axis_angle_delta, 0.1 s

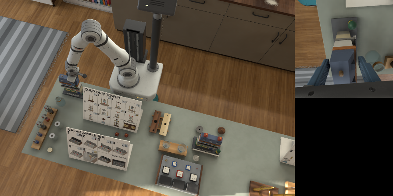R 168 -371 955, 0 -14 -99, 100 1 0, 58. Base. Camera 824 285 2474, -39 -7 -92, -24 97 3

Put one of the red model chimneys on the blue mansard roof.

position: 0.5 0.2 3.6; rotation: 0.00 0.00 1.00 0.5
base: 0.0 0.0 0.0
